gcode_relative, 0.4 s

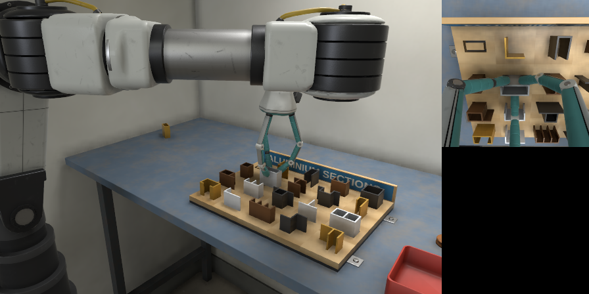R 510 -252 856, -6 1 -100, -46 -89 2, 23, tips 0 -17 198, 13 6 197, -20 10 200. Base. Camera -139 -729 1217, 66 67 -35, 71 -71 -2

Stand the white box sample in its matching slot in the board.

G91 G1 X-0.2 Y-0.1 Z-6.3 A0.0 B0.0 C0.0 S8.1
